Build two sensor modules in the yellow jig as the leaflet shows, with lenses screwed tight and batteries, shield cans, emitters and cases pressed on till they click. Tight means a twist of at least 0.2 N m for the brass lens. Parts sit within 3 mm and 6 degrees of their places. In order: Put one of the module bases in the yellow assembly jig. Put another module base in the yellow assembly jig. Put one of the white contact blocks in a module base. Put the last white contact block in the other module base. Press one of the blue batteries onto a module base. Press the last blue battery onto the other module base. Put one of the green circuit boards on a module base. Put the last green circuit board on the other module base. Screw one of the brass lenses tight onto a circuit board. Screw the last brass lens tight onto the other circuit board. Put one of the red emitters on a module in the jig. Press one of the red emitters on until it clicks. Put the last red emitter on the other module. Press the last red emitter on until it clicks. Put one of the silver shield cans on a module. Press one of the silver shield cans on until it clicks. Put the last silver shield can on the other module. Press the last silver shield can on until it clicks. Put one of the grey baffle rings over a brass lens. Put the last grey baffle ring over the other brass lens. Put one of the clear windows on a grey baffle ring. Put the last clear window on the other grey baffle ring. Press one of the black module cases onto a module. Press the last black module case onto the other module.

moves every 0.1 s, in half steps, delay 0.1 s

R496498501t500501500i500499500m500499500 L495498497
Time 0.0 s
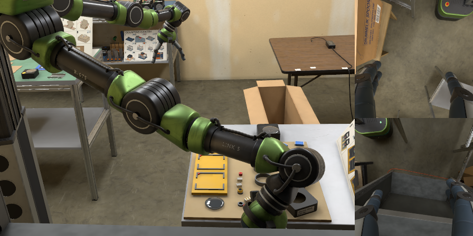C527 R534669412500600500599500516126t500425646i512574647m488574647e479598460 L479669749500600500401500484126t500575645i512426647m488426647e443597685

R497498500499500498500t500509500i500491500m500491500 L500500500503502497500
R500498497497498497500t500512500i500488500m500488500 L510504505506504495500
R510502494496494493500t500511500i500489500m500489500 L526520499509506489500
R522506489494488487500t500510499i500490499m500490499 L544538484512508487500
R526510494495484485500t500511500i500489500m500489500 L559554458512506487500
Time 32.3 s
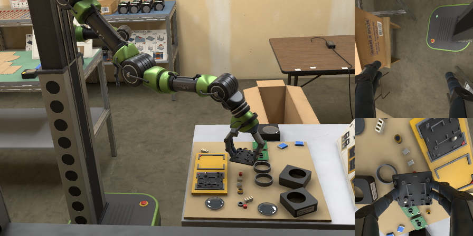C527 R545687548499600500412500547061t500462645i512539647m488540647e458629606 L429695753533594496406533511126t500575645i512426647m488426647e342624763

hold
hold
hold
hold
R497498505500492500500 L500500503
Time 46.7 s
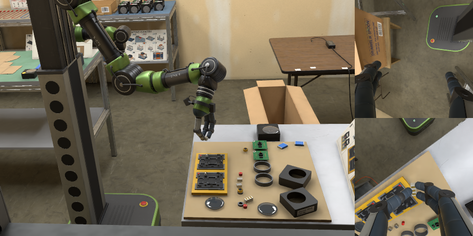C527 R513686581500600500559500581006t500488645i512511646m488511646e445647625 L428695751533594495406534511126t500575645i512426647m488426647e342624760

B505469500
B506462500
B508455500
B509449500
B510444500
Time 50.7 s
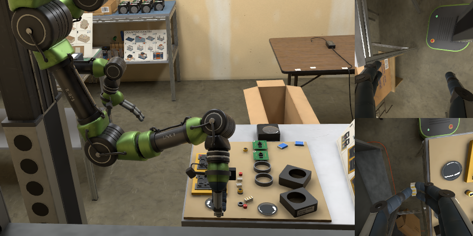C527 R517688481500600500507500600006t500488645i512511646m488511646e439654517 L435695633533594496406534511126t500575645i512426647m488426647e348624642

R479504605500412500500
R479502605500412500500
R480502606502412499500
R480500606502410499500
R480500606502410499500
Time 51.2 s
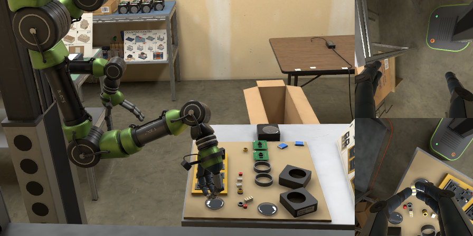C527 R513689504500600499444500583006t500488645i512511646m488511646e421658524 L435695633533594496406534511126t500575645i512426647m488426647e348624642

R479500605502412499500
R479500605502412499500
R480504603502414499500
R481510601501416502500
R485518587501428502500
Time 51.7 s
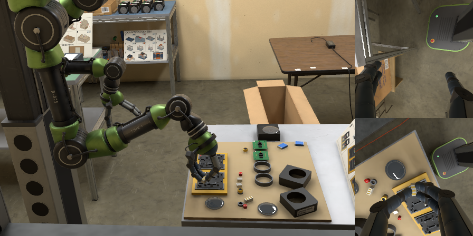C527 R509689523500600499409501542006t500488645i512511646m488511646e412659525 L435695633533594496406534511126t500575645i512426647m488426647e348624642

R487524569503442500500
R491524545502462499500
R494522524
hold
R500508503
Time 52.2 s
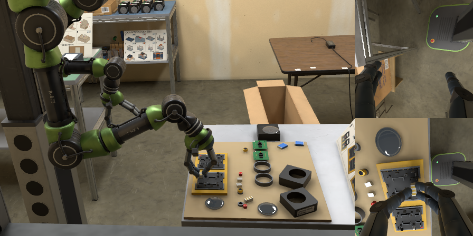C527 R507693534500600499401500511006t500488645i512511646m488511646e407659524 L435695633533594496406534511126t500575645i512426647m488426647e348624642

R498504501503498500500
hold
hold
R500500500500500500500
hold
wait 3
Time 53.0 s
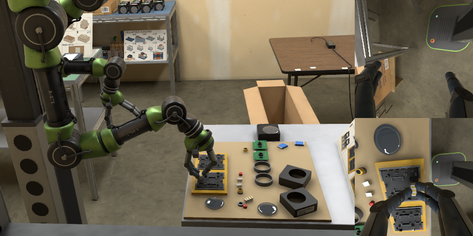C527 R507694534500600500400500510006t500488645i512511646m488511646e407659524 L435695633533594496406534511126t500575645i512426647m488426647e348624642

hold
hold
hold
R502500499
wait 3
R498500494500502500500
R497500490
R498502488500504500500
R498504491
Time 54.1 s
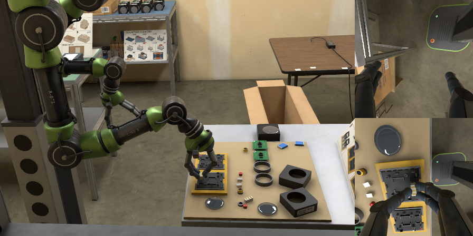C527 R507694533500600500401500511006t500488645i512511646m488511646e407659524 L435695633533594496406534511126t500575645i512426647m488426647e348624642

R499508493
R499508496
R499510498
R500510500
R500510500
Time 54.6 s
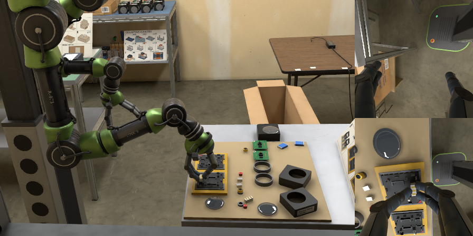C527 R507695532500600500401500512006t500488645i512511646m488511646e406659524 L435695633533594496406534511126t500575645i512426647m488426647e348624642

R500510500
hold
R500508500
hold
hold
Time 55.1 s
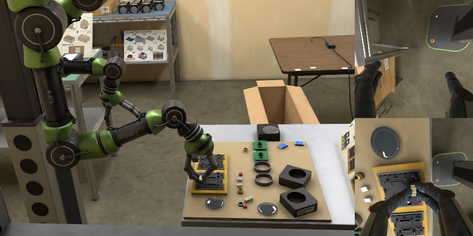C527 R507697532500600500401500512005t500488645i512511646m488511646e406659524 L435695633534594496406534511126t500575645i512426647m488426647e348624642

hold
R500500500
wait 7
Rt500510496i500491497
Rt500505498i500496498m500495498
Rt500499500i500501500m500501500
R499502498t500498500i500502500m500502500
Rt500497500i500503500m500503500
Rt500497500i500503500m500503500
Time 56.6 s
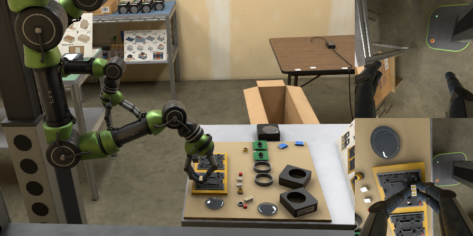C527 R507697532500600500401500512009t500486645i512513646m488513647e406659524 L435695633533594496406534511126t500575645i512426647m488426647e348624642

Ri500502500
Ri500502500m500502500
hold
Rt500499501m500501500
Ri500501500
R500498500
hold
R500492500
R500488500
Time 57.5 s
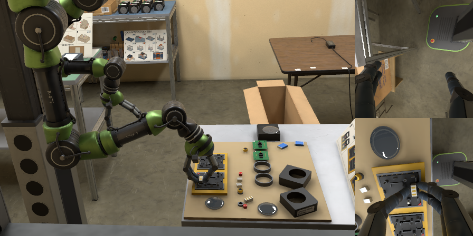C527 R507697532500600500401500512016t500483646i512516646m488516647e406659524 L435695633533594496406534511126t500575645i512426647m488426647e348624642

R502478499
R503468497500502500500t500499500
R513460491500512500500t500497500i500503500m500503500
R528456481500524500500
R551462467500540500500
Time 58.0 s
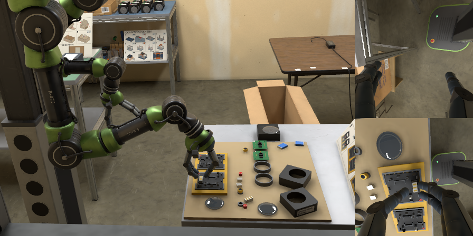C527 R508692532500600500401500515019t500481646i512517646m488517647e407659525 L435695633533594496406534511126t500575645i512426647m488426647e348624642

R572472452498556501500
R587484442498570501500
R597490435498578501500
R600500433500582500500
R602508432499582498500
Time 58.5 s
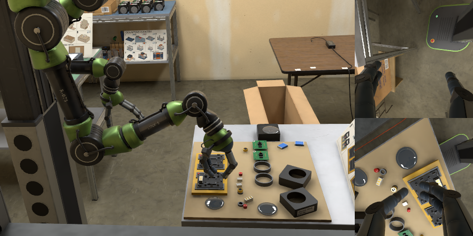C527 R525688520499600500418499558022t500480646i512519647m488519647e429657526 L435695633533594496406534511126t500575645i512426647m488426647e348624642

R595520435499576498500
R584530441497568500500
R563534454499552498500
R542530469499536498500
R523520483499520498500
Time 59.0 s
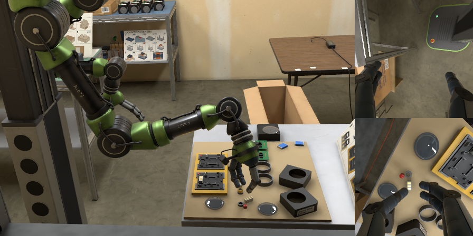C527 R540692510499600500449499586022t500480646i512519647m488519647e445651525 L435695633533594496406534511126t500575645i512426647m488426647e348624642

R509512492499510498500
hold
R499502498
hold
hold
R497506500500502500500
